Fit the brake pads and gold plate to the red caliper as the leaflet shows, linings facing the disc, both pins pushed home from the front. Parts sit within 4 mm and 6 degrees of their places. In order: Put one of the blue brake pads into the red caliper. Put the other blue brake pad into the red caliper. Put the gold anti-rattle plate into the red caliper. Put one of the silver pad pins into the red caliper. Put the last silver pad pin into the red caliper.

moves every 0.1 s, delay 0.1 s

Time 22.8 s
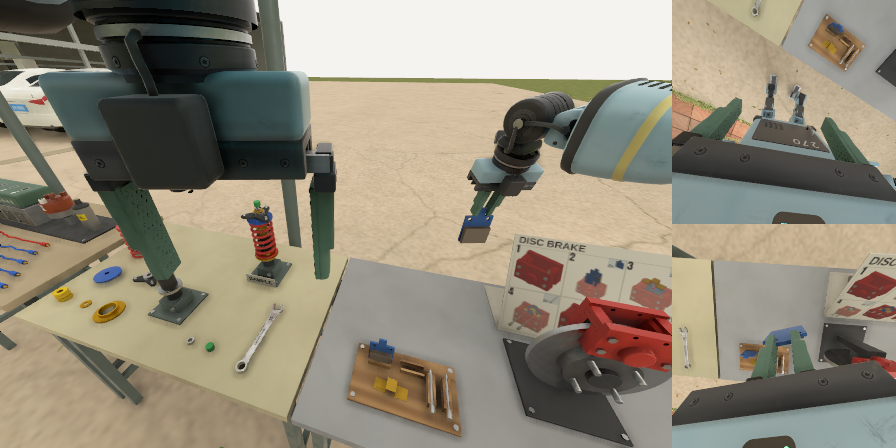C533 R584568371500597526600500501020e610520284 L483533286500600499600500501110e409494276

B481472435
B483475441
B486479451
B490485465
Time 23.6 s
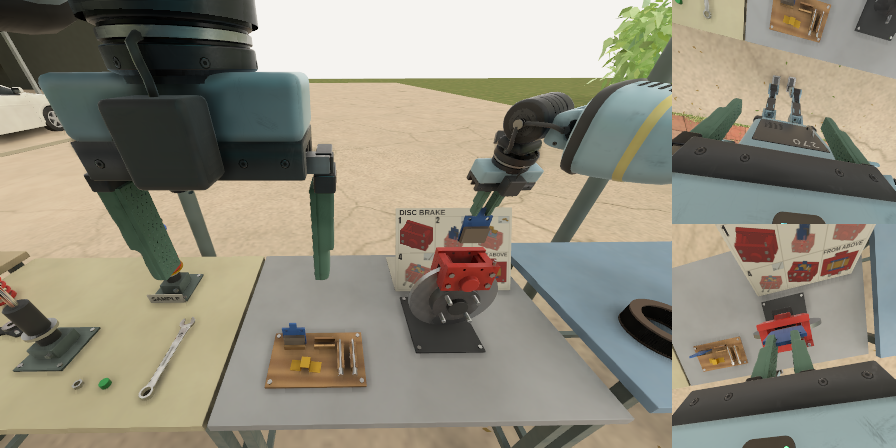C532 R583568371500596526600500501020e609520285 L483533286500600499600500501110e408494276

hold
hold
hold
hold
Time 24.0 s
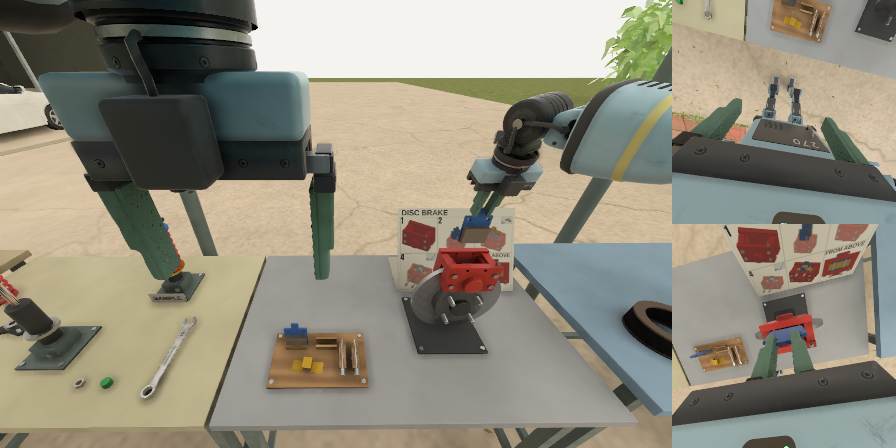C532 R584568371500597526600500501020e610520285 L483533286500600499600500501110e408494276

hold
R499506499
R499512499499500500500
R499514499
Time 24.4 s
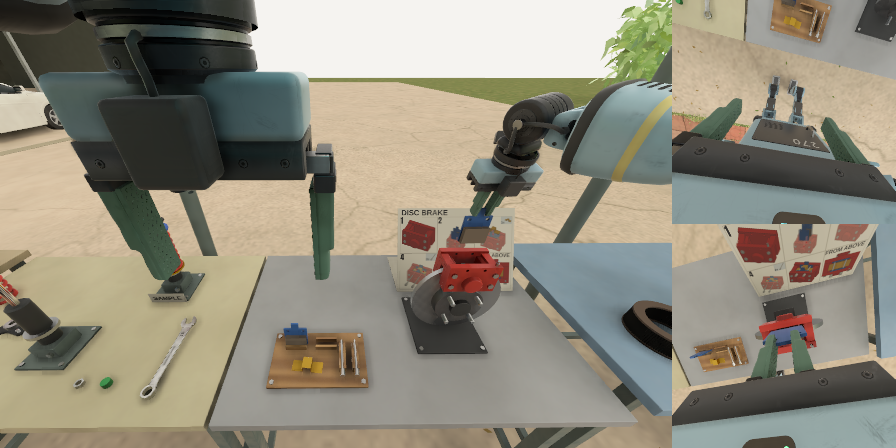C533 R583569371500597526600500501020e610521285 L483533286500600499600500501110e409494276

R498511499
R498507499
hold
hold
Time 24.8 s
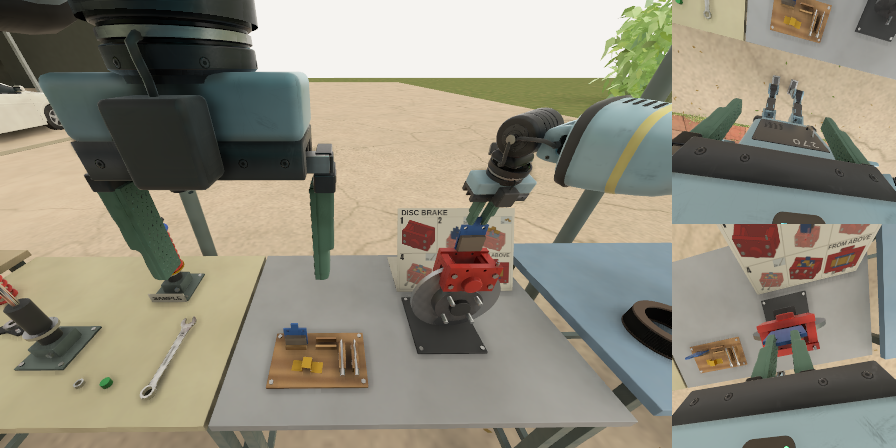C533 R583574371500597525600500501020e611523285 L483533286500600499600500501110e409494276

R500506500499500501500
R500514500
R501517500500501501500
R501516499
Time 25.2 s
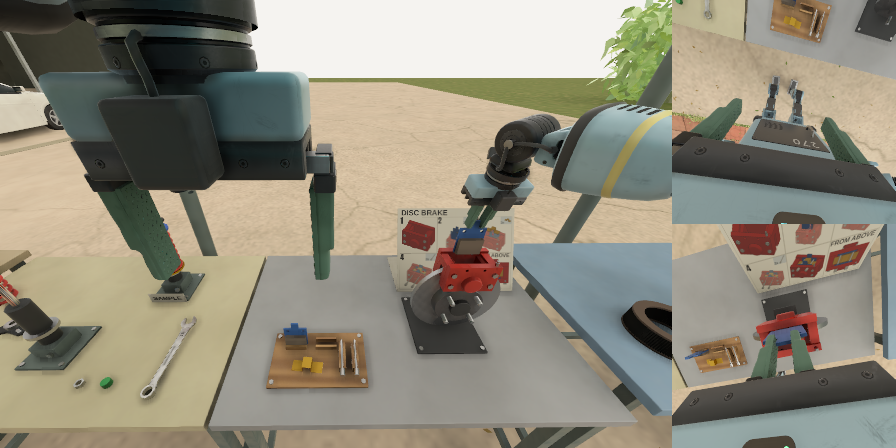C532 R583578371499597524600501501020e611524286 L483533286500600499600500501110e409494276

R500519499500500500500
R499524499
R499525500
R499523500
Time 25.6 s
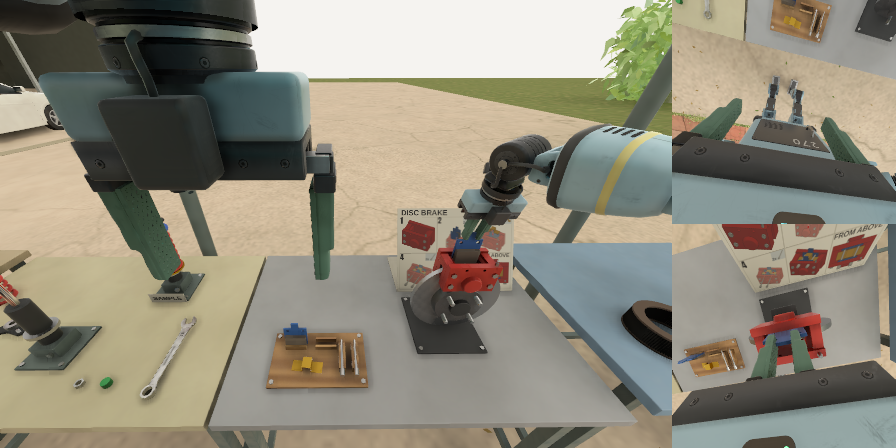C532 R583586371499597525600501500020e612528286 L483533286500600499600500501110e409494276

R499517500
R499513499
R499506499
hold
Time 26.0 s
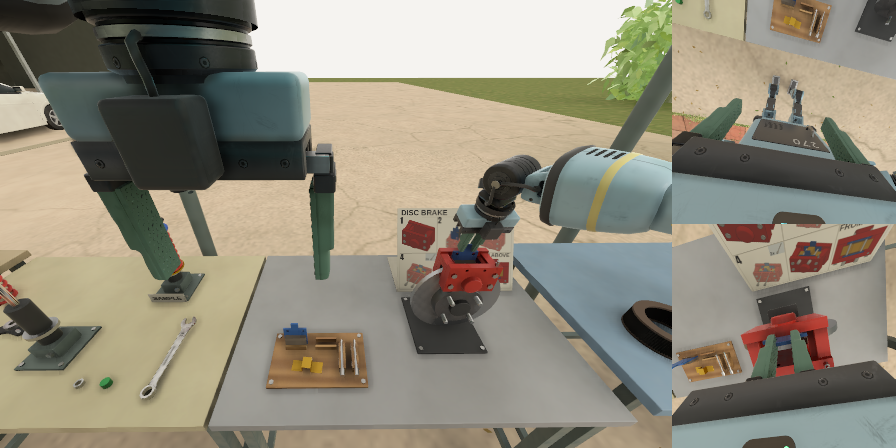C533 R583595371499597525600500500020e612531287 L483533286500600499600500501110e408494276

hold
R499501500500500500512
hold
hold
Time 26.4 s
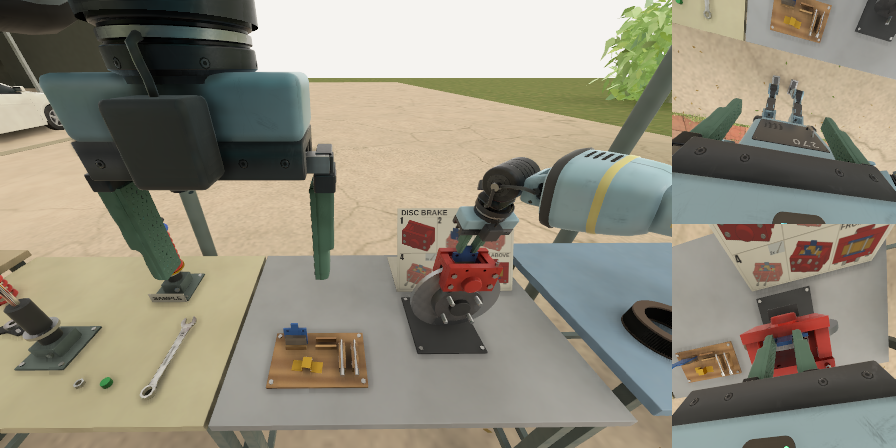C532 R583595371499597525600501500031e613532287 L483533286500600499600500501110e409494276

hold
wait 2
R500485500
R498472500500498500500e498486497
R487469498499490500500
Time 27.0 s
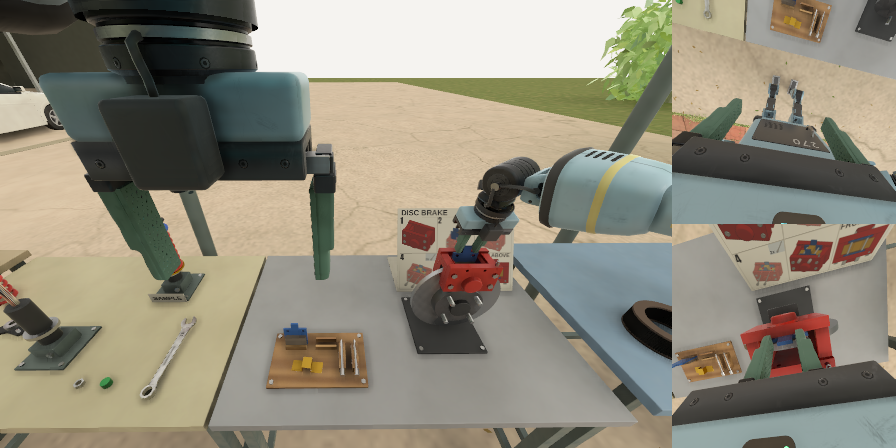C533 R583593371499597525600500500032e613531287 L483533286500600499600500501110e409494276

R475476495498480500500
R463487494497472499500
R456497492497466499500
R454503492497464499500
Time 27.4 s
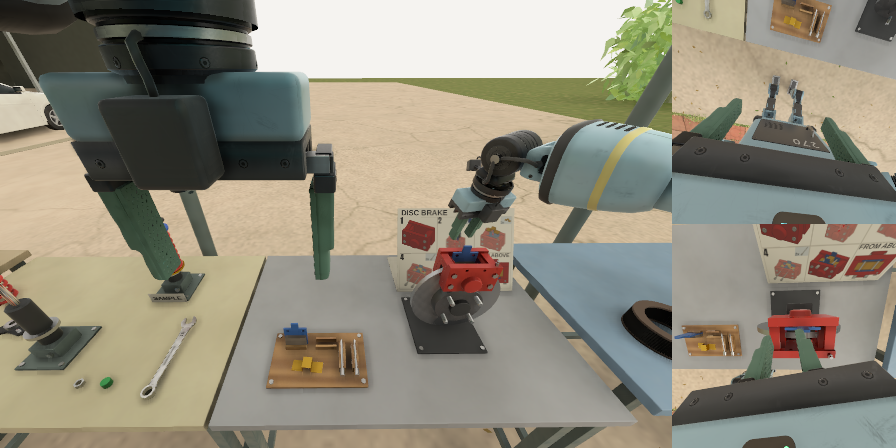C532 R573583369494597522596500527032e609527288 L483533286500600499600500501110e409494276

R455505492497464498500
R459509493497464498500
R462513493497463498503e477506513
R466519495498463497500
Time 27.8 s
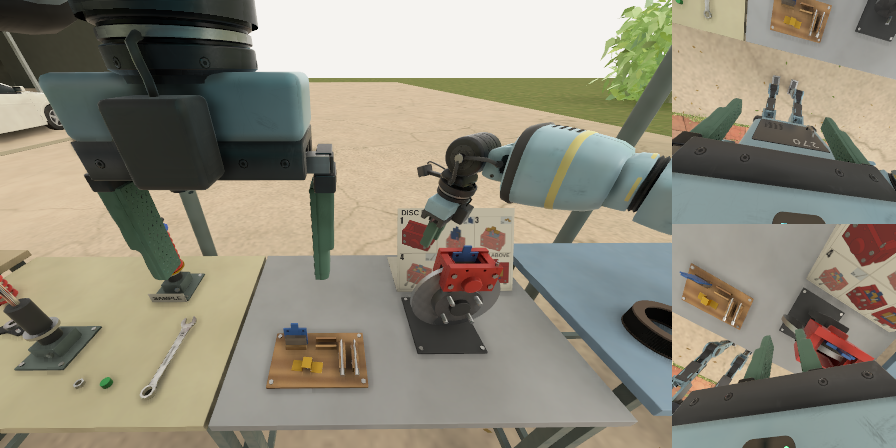C532 R554585366487598512568500573032e601529293 L483533286500600499600500501110e409494276

R469523496499464497500
R471527497499464497500
R473527498499464497503
R473527497500463497500
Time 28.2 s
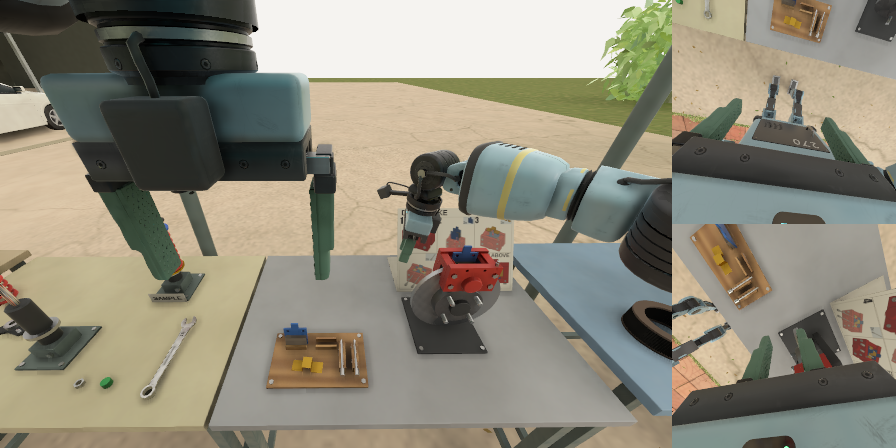C533 R540595364487599503520500598035e591535299 L483533286500600499600500501110e409494276

R474528497500463497500
R473528498501463497500
R473527499501464497504
R473527499502464498500
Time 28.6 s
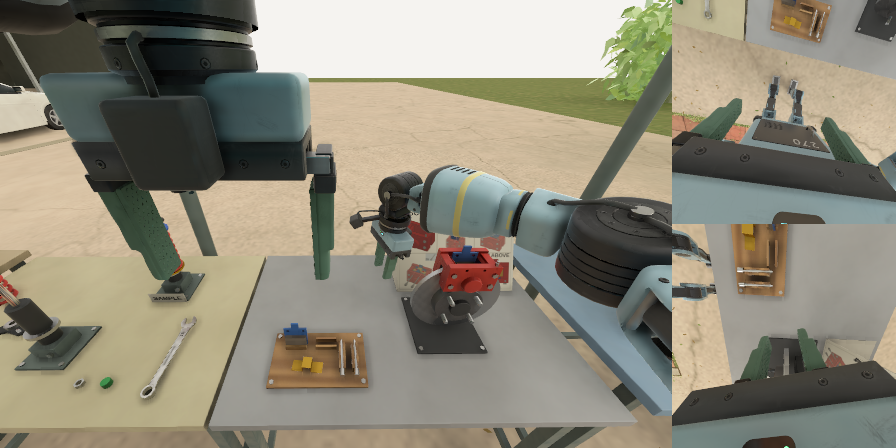C533 R528607363492600497466500594038e579543303 L483533286500600499600500501110e409494276

R473528499502463498500
R474527499502463498500
R473528499502464498503
R474530499503465498500
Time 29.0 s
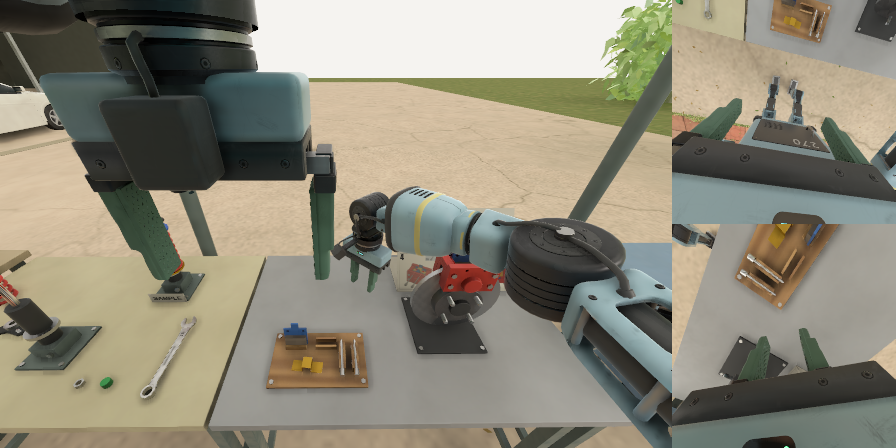C533 R517619362497600497422499562042e566551305 L483533286500600499600500501110e409494276

R476532499503468499500
R485530500502479500500
R493527500501491500500
R499516500
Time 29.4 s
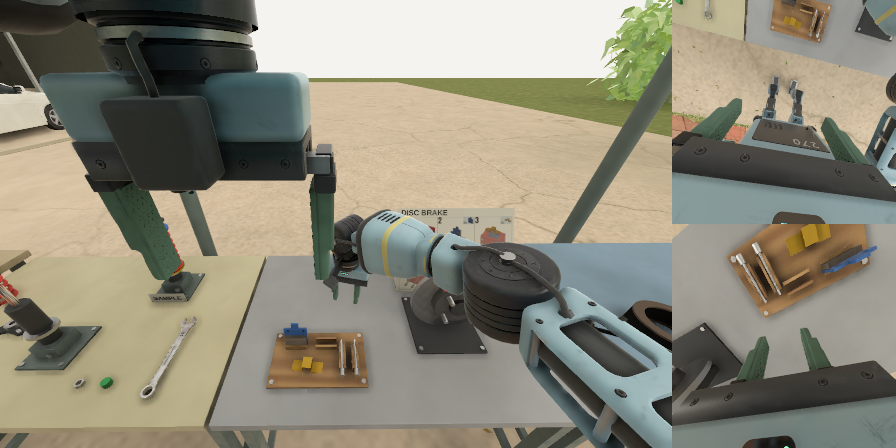C533 R507632362499600499403499523045e555559304 L483533286500600499600500501110e409494276

R499505500500499500500
hold
hold
B500500501
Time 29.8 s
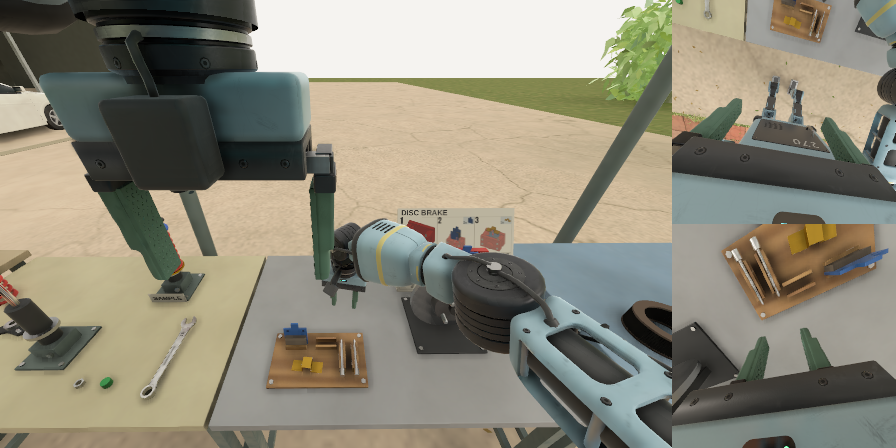C533 R507636362499600499402499520045e552562303 L483533286500600499600500501110e409494276

R501500500 B497502511
B493506529
B489509545
B487510554
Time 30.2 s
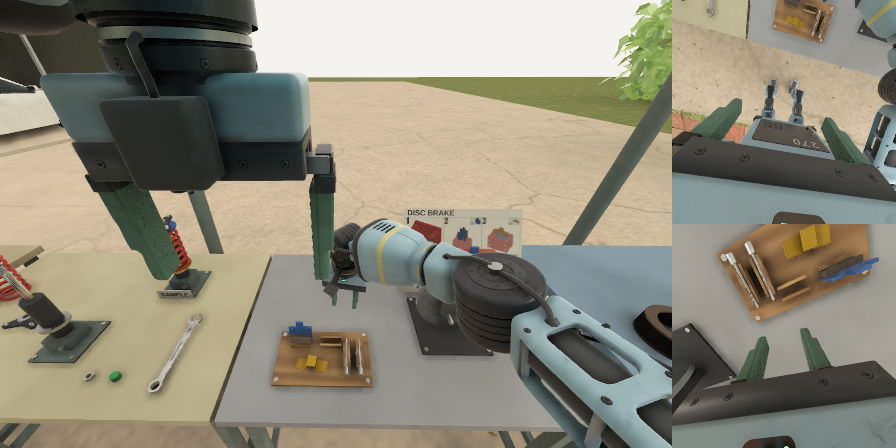C533 R506637361499600499402499520045e552562302 L483533286500600499600500501110e408494275

B487510553
B489508542
B494504524
hold
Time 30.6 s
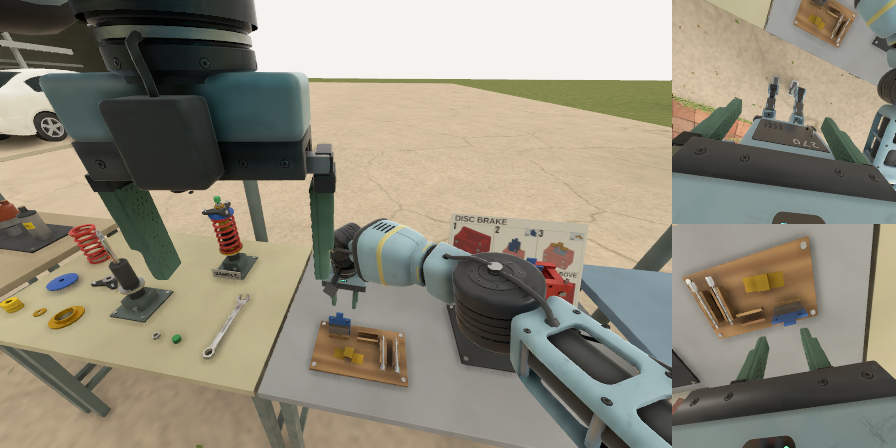C532 R507636362499600499402499520045e553562303 L483533286500600499600500501110e409494276

hold
hold
R499500500
hold
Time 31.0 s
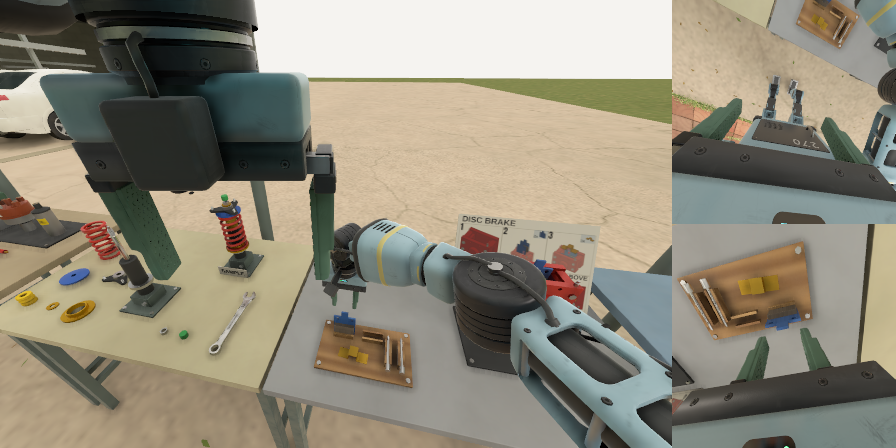C533 R507637361499600499402499520045e552562303 L483533286500600499600500501110e408494276

hold
hold
hold
R501508499500500500494
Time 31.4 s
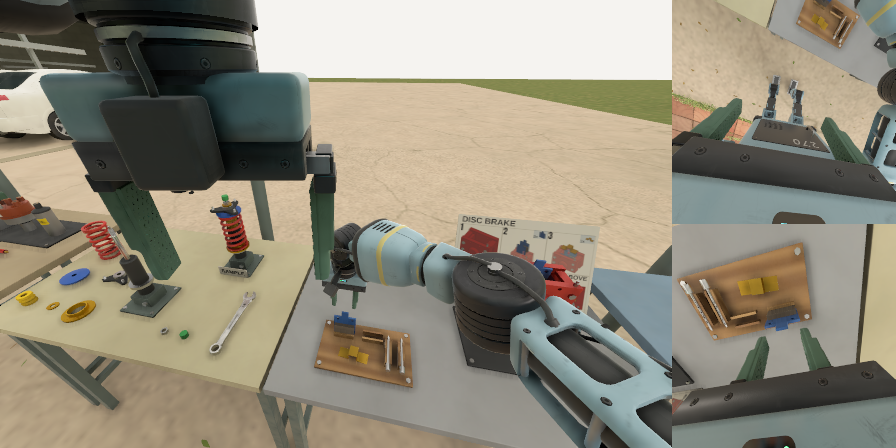C532 R507637362499600499402499520045e553562303 L483533286500600499600500501110e409494276

R502516499500500500487
R502521499
R500520500
R499517500
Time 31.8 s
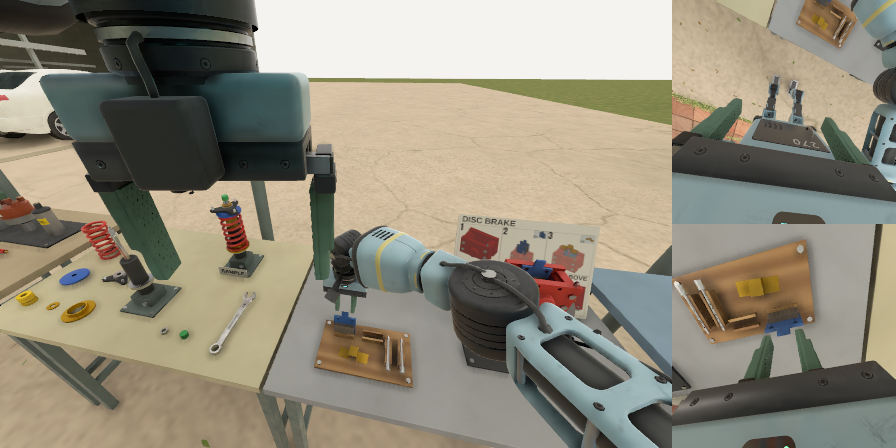C532 R507642361499600499402499520032e552566302 L483533286500600499600500501110e409494276

R500513500
R500507500
R500504500
hold
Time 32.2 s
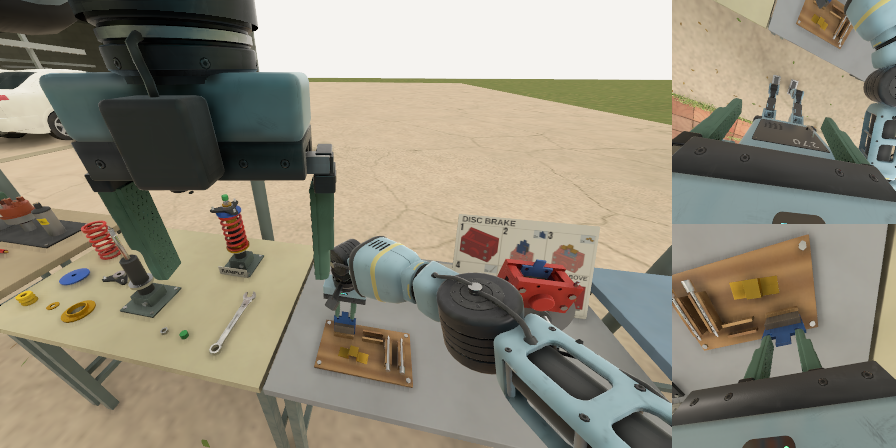C533 R507648361499600499402499520032e549569301 L483533286500600499600500501110e409494276

hold
R499500500501500499480
hold
R500499500500500500500
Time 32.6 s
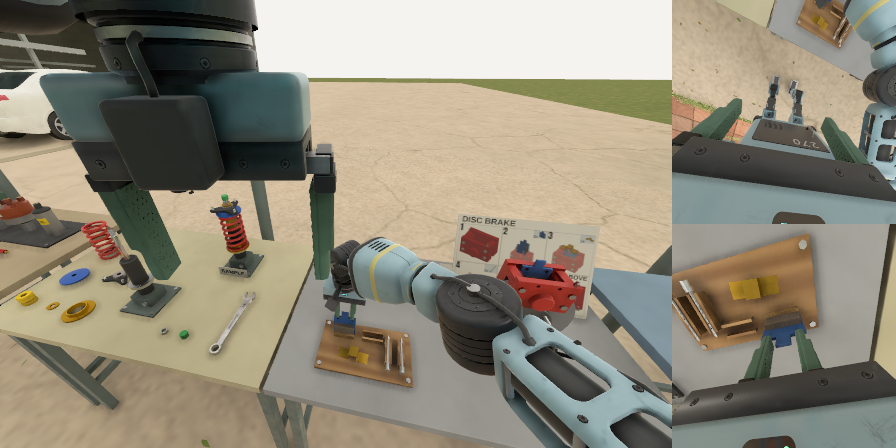C533 R507649361500600500402500520030e548570301 L483533286500600499600500501110e409494276

hold
hold
hold
hold
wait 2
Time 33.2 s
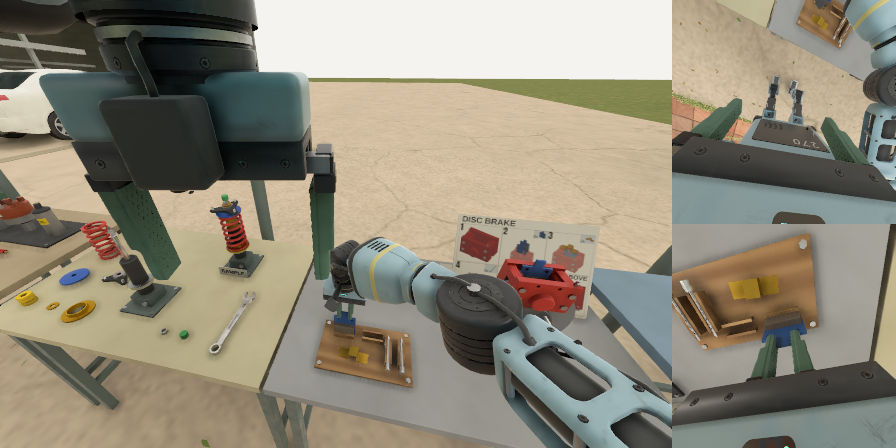C533 R507648361500600500402500520020e548569301 L483533286500600499600500501110e409494276

R500499500
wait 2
R500486500
R501472499500501500500
R506460499500505500500
R512457497499511500500
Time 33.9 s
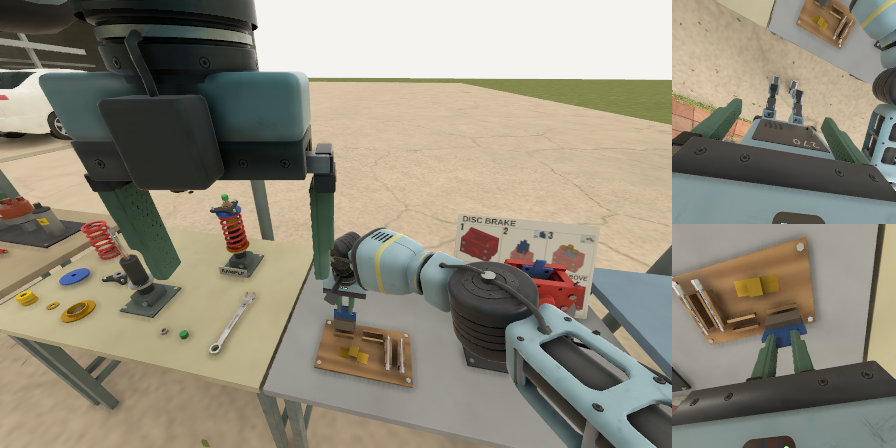C533 R508640361500600500402500522020e552565302 L483533286500600499600500501110e409494276

R523459497500522500500
R532465495500531500500
R536468494500534500500
R536468495500535501500
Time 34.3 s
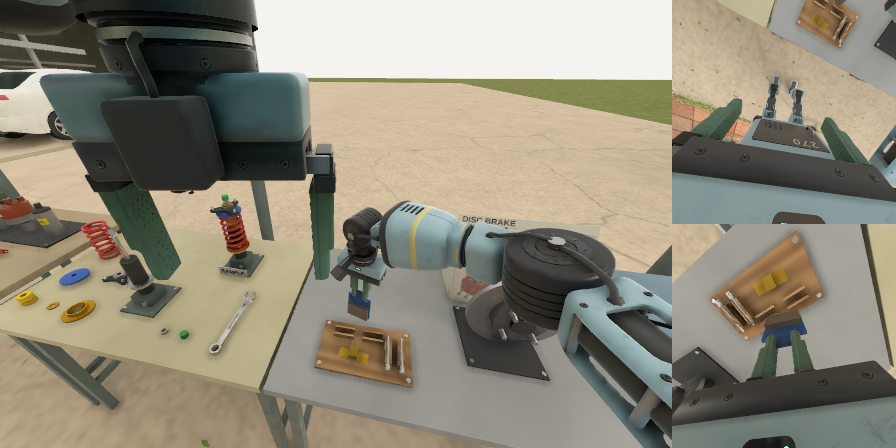C533 R519623360500600500416500555020e567553305 L483533286500600499600500501110e409494276

R536467495499535500500
R536467495499535500500e533476492
R535468495500536500500e532476490
R536468494500536500500e531479489
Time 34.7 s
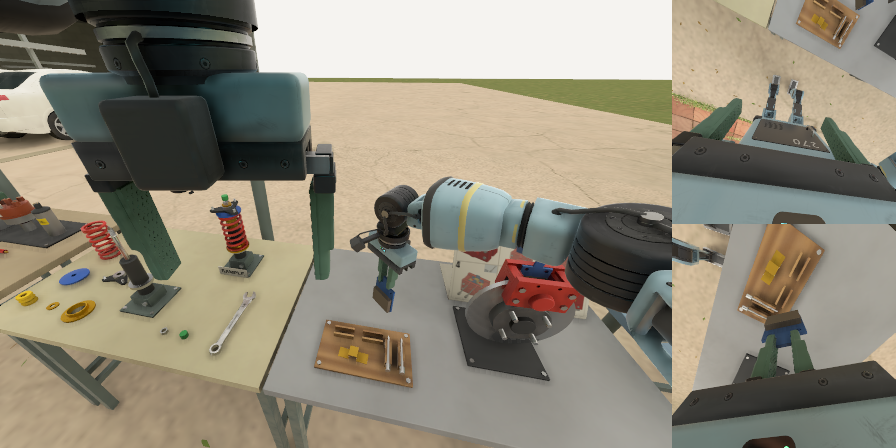C533 R534609357500600500455500590020e584543302 L483533286500600499600500501110e409494276

R536468494500535500500e529482488
R536467495500535500500e527481486
R535468495500535500500e524481486
R536468495500535500500e523482485
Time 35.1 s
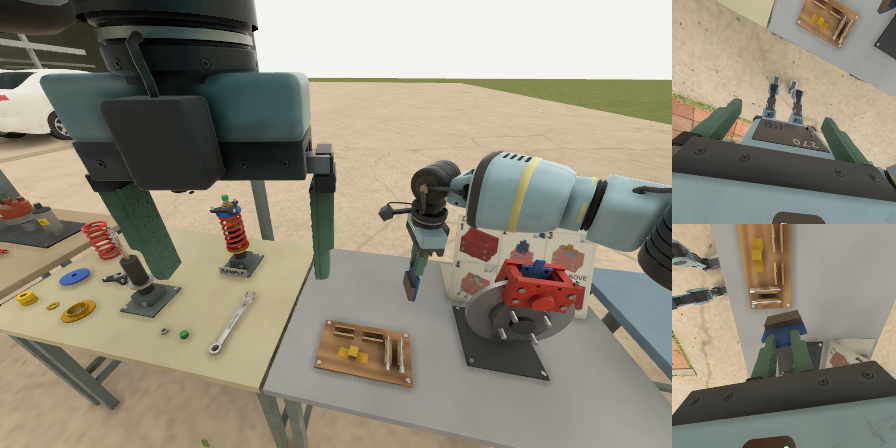C533 R550596355500600499507501600020e597535297 L483533286500600499600500501110e409494276

R536468495499535500500
R536466495500535500500
R535469494500535500500
R537469495500535500500
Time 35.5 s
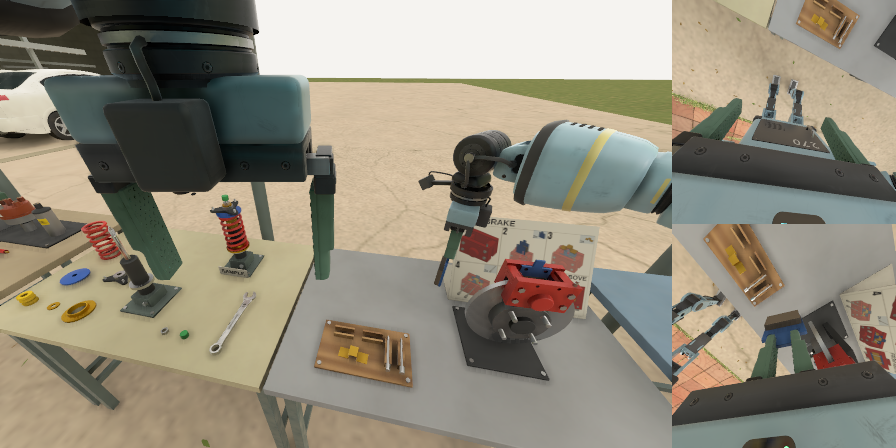C533 R565582353499600499556501583020e607528290 L483533286500600499600500501110e409494276

R540472495500535500500
R545476495500535500500
R551482494500535500500e520494481
R556488494500534500500e520497481
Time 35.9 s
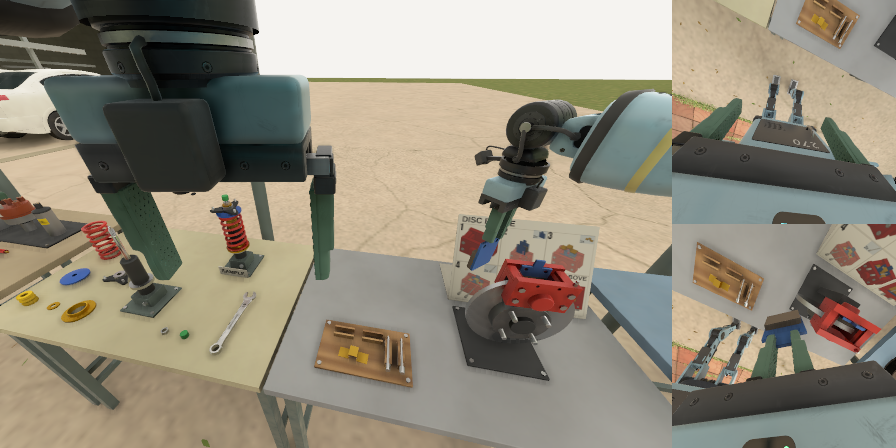C533 R584571351498600499590502543020e615524282 L483533286500600499600500501110e409494276

R558494494500532500500e520502481
R558498494501530499500e518501482
R552503494500525499500
R542503496500520500500
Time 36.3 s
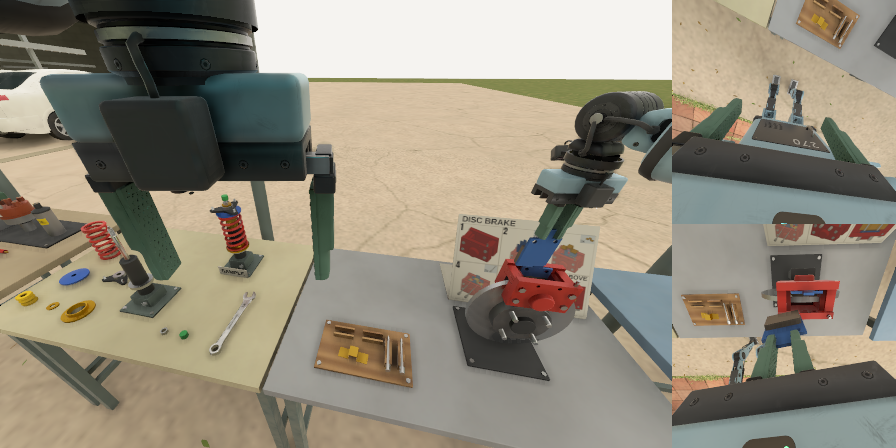C533 R609569348498600500600502497020e623523274 L483533286500600499600500501110e408494276

R526508497500512500500
R511513499500505499500
R503509500500502499500
hold
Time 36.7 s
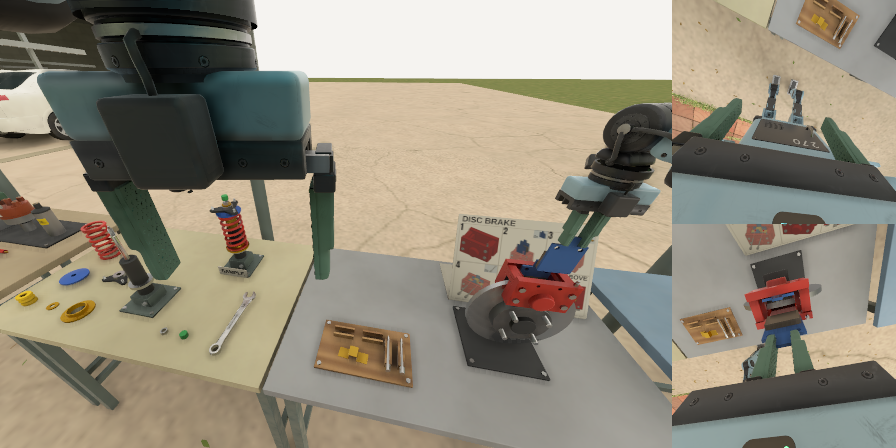C533 R619573347498600500598502481020e627526271 L483533286500600499600500501110e408494276

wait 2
R500499500
R500500500
R498507500
R496514500
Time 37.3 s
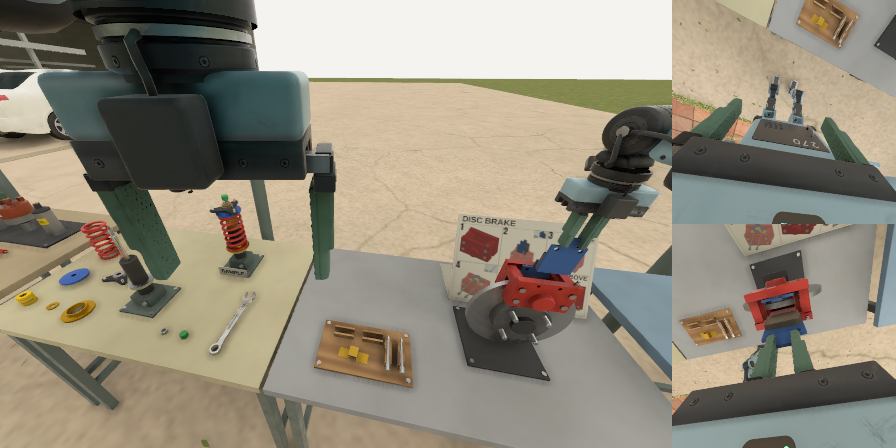C533 R619573347498600500598502480020e627526271 L483533286500600499600500501110e409494276

R497517500
R498517500
R499520500
R500523500
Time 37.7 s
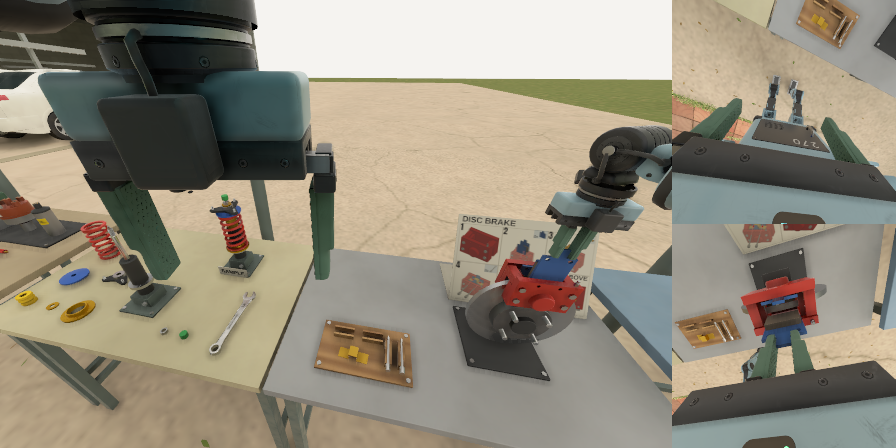C533 R617581347498600500598501480020e628529271 L483533286500600499600500501110e409494276

R499528499
R499528500
R499523500
R499514500
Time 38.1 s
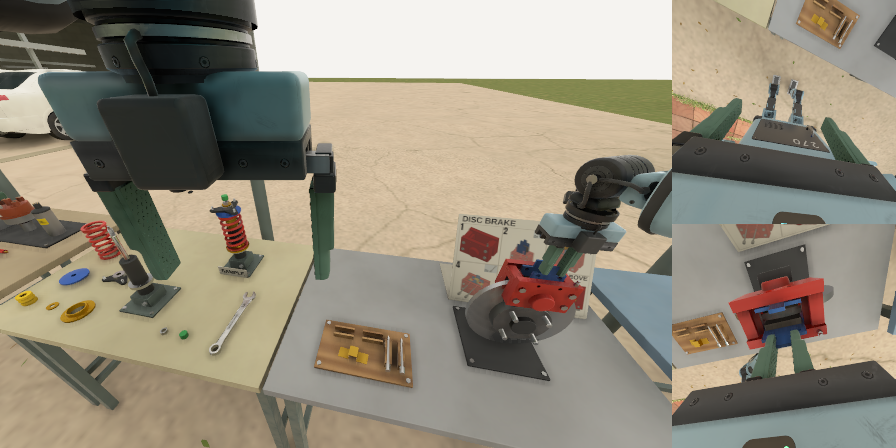C533 R617593347499600500598501480020e629533271 L483533286500600499600500501110e408494276

R499507500
hold
hold
R499500500499499500512
hold
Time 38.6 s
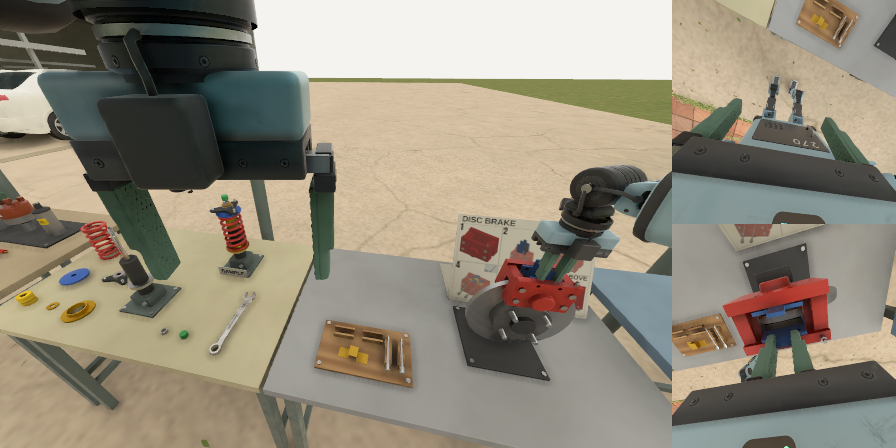C533 R617596347499600500598501480020e629535271 L483533286500600499600500501110e409494276

R500500499500500500500
hold
hold
R500500500
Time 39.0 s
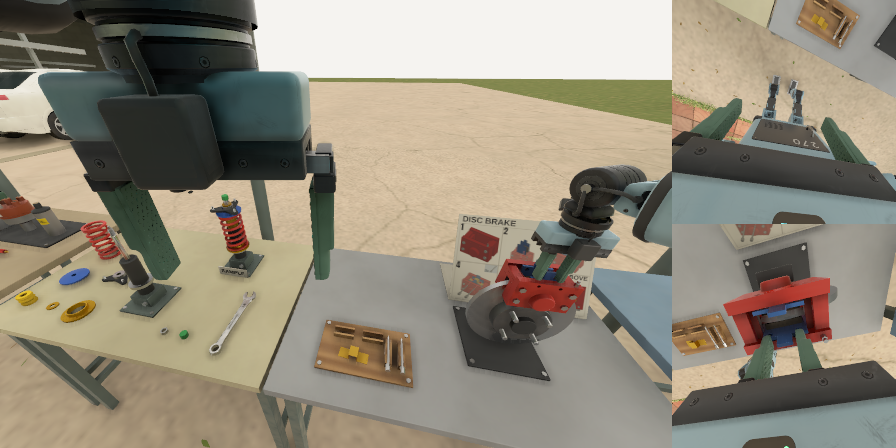C533 R617596347499600500598501481032e630535271 L483533286500600499600500501110e409494276

hold
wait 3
R500501500
hold
hold
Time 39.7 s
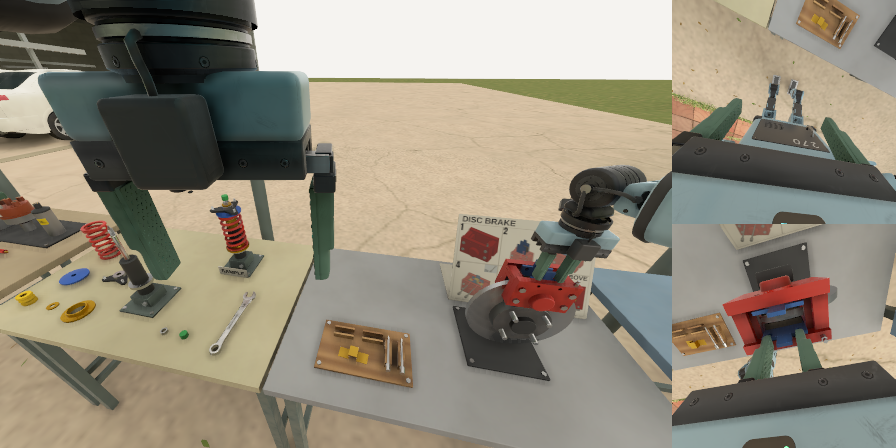C533 R617596347499600500598501481032e630535271 L483533286500600499600500501110e409494276

hold
R500486500e498492501
R498472501e497487499
R483468502501501500500e495485501
R466476502502501500500
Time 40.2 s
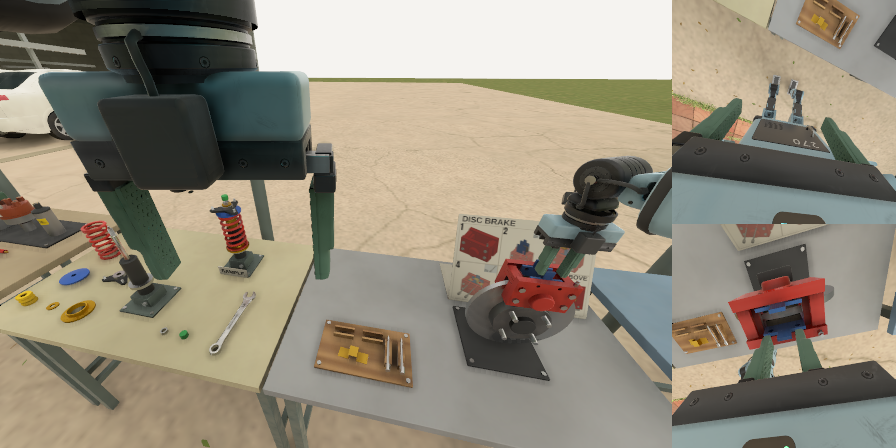C533 R617590347499600500598501481032e629532271 L483533286500600499600500501110e409494276

R451489503503501499500
R441500504504502499500
R439512502504502499500
R441520499505501499503e485497515
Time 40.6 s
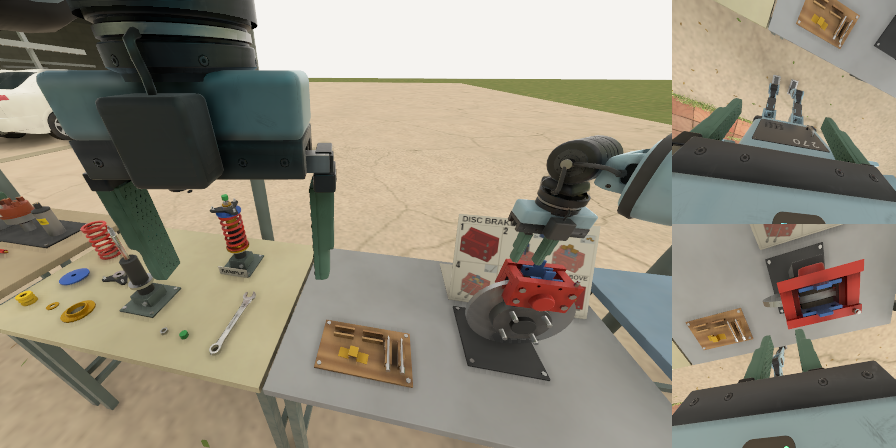C532 R597584348500600504598501479032e625528274 L483533286500600499600500501110e409494276

R445529497504501499500e484500516
R448534495504501500500e483505518
R450540494503501500500e481509520
R452539495504501500503e478510521
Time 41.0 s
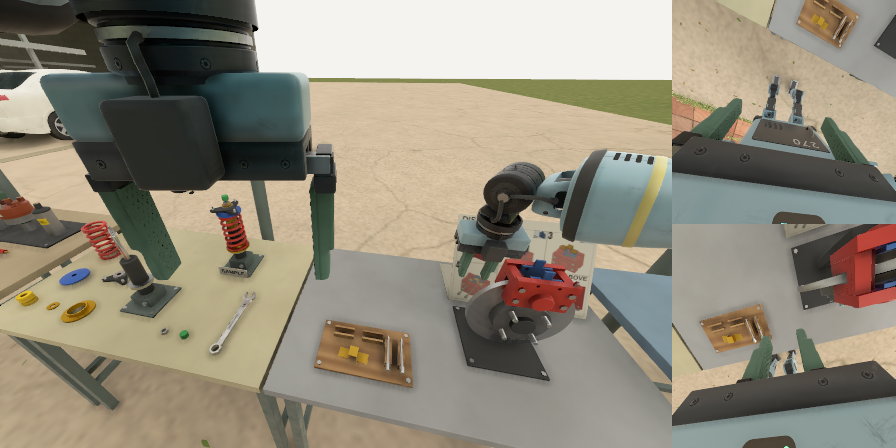C532 R573596347502599510597500477035e618529282 L483533286500600499600500501110e409494276

R453541494503501500500e475512522
R453541493503501500500
R453542493504501499500
R452541494504501499503
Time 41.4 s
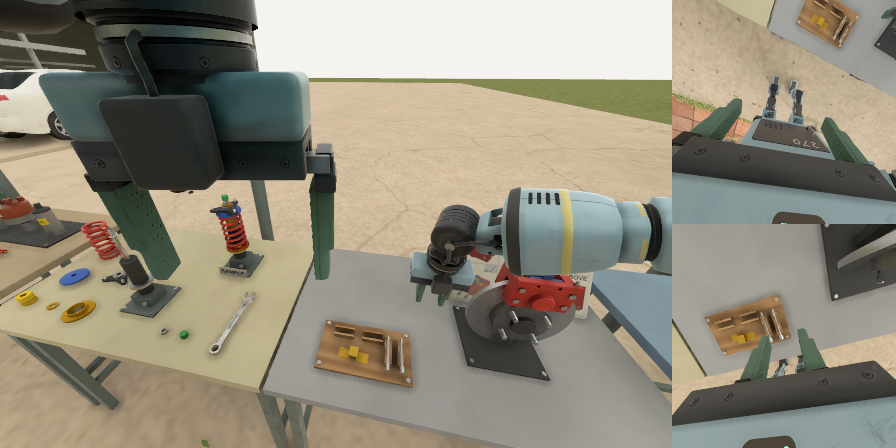C533 R552614344503599514597501475038e607534291 L483533286500600499600500501110e409494276

R453541494503501499500
R453541494503501499500e458521518
R453541494504501499500e454523516
R453540494504501500503e454526512
